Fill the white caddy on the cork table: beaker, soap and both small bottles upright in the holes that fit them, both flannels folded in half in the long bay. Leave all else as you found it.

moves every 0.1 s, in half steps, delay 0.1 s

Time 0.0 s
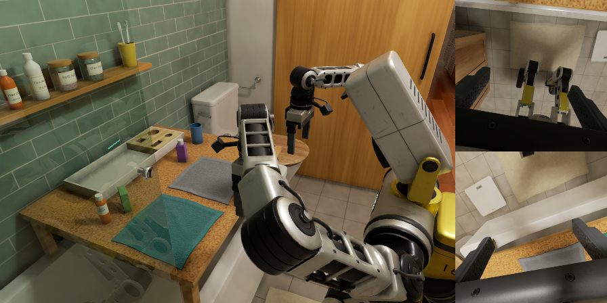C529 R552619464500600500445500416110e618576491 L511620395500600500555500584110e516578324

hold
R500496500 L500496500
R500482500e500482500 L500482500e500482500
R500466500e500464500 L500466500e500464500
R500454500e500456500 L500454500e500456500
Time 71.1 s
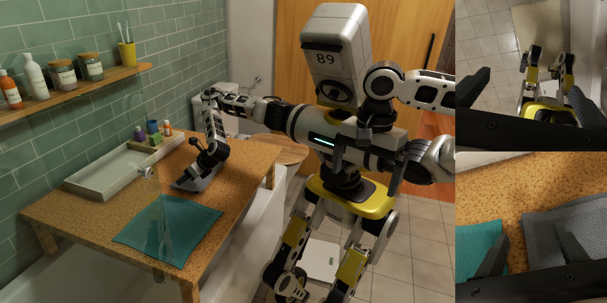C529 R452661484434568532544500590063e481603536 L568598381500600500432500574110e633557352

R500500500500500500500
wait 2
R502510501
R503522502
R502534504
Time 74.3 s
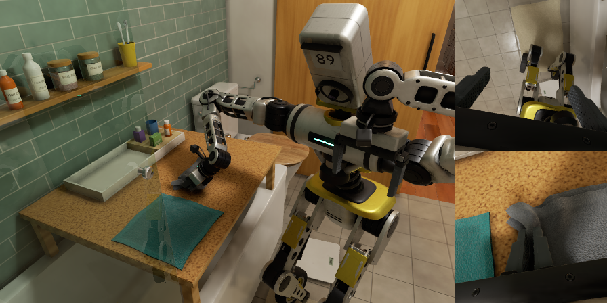C529 R452668487435568532544500590008e481605536 L568598381500600500432500574110e633557352

R492420553
R486414556
R483412557
R482412559
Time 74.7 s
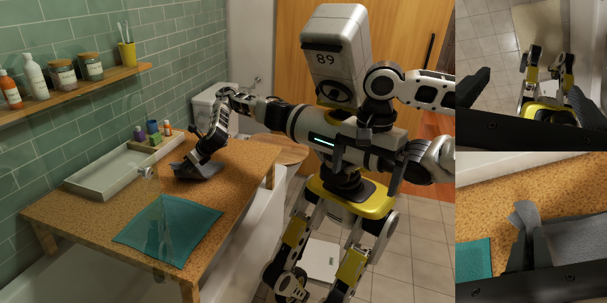C529 R450652497435569532544500590008e497608551 L568598381500600500432500574110e633557352

R476412558
R468412555e530522513
R461414551e510518503
R455418550e493508496
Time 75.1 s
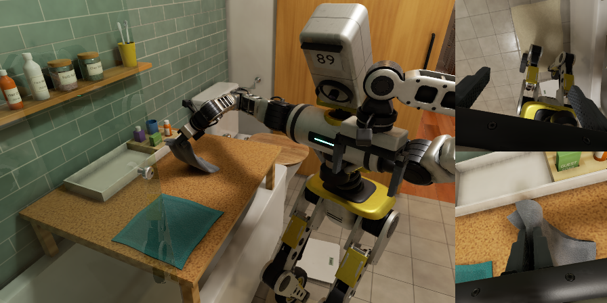C529 R445632510435569532544500590008e508612557 L568598381500600500432500574110e633557352

R446420545
R441422542
R436424542
R433428544
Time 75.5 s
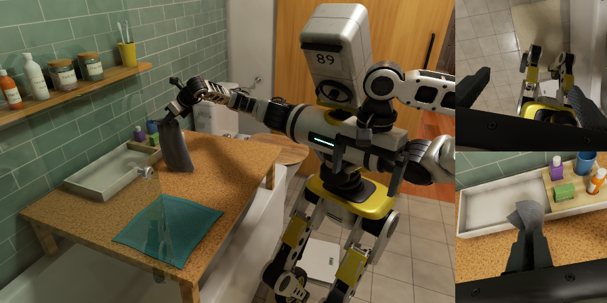C529 R434615520435569532544500590008e505612555 L568598381500600500432500574110e633557352

R427436545499498502500
R421446544
R414462547502500501500
R412480548
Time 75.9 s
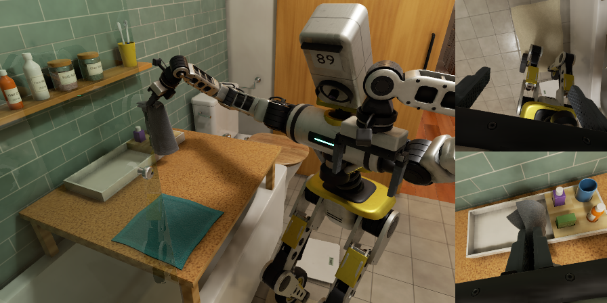C529 R418601530435569531543501590008e497607550 L568598381500600500432500574110e633557352

R415494546
R423502541
R434504533
R444506528
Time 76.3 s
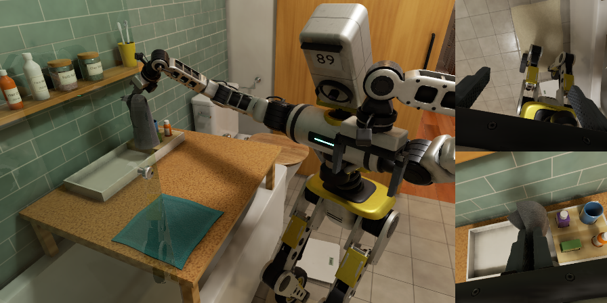C529 R400598540435569531544500590008e490602545 L568598381500600500432500574110e633557352

R451508525
R456514523
R467536520
R480558514
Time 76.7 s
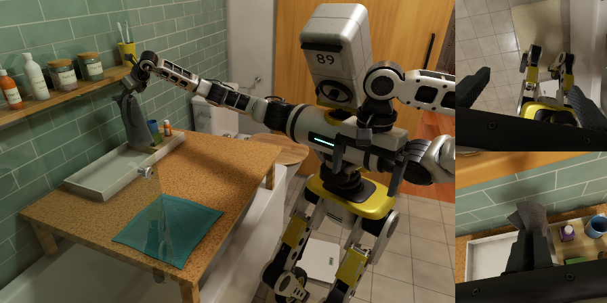C529 R390600545435569531544500590008e485600540 L568598381500600500432500574110e633557352

R490574506
R495580493
R491580476
R485578461
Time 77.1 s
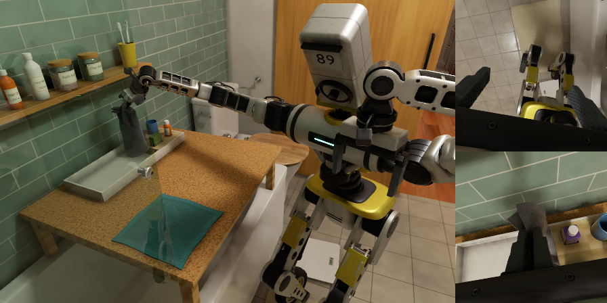C529 R386615547435569532544500590008e488602543 L568598381500600500432500574110e633557352

R480574447
R475568439
R473566435
R473566435
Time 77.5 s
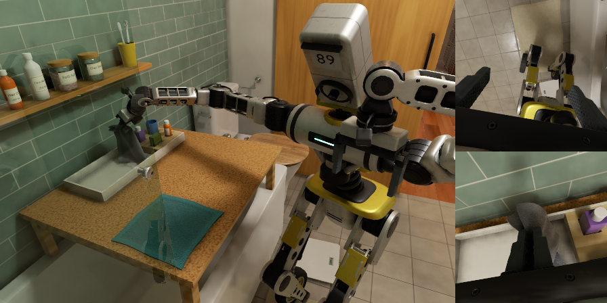C529 R382629538435569532544500590008e485603541 L568598381500600500432500574110e633557352

R473566435e466498459 Le500500500
R473566435
R473562435
R476566435
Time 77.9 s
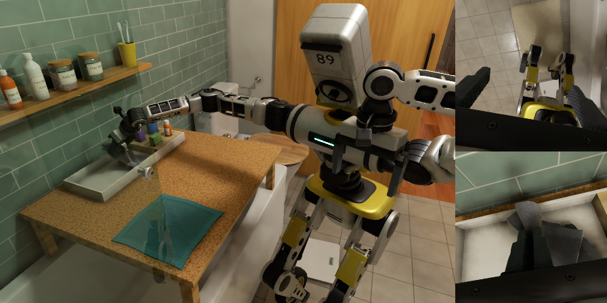C529 R375646522434569532544500590008e478603532 L568598381500600500432500574110e633557352

R476556437
R475542439
R474528441
R475516444
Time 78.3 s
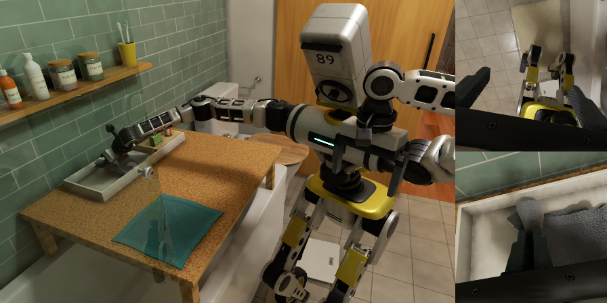C529 R370657510435569532544500590008e471606518 L568598381500600500432500574110e633557352

R480506456
R486502469
R493500484
R498500496500500500540
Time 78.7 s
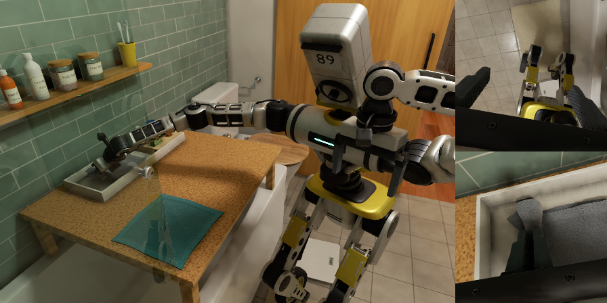C529 R365660498435569532544500590008e467608507 L568598381500600500432500574110e633557352

R502498501500500500540
R502500501500500500536
hold
hold
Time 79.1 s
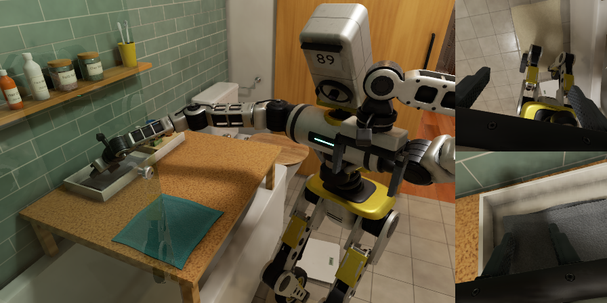C529 R365660498435569532544500590059e467608506 L568598381500600500432500574110e633557352

hold
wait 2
R503486495
R511470490
R527452481498496499500
